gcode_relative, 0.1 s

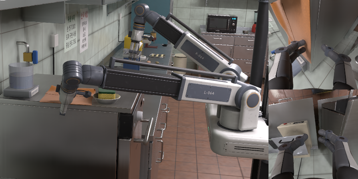R 530 -265 1253, 12 -1 -99, 8 100 0, 28, tips 0 -23 146, 12 22 147, -12 22 147. L 718 339 1166, 31 -67 -67, 0 71 -71, 42, tips 0 30 146, 12 -29 146, -12 -29 146. Camera 293 1806 1632, 11 -96 -25, -99 -12 4

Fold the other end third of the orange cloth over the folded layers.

T1 G91 G1 X0.0 Y0.0 Z0.0 A0.0 B0.0 C0.0 S27.9
T2 G91 G1 X-0.1 Y0.2 Z-0.6 A0.0 B0.0 C0.0 S42.2
T2 M100 (index) 0.0 1.5 -1.0
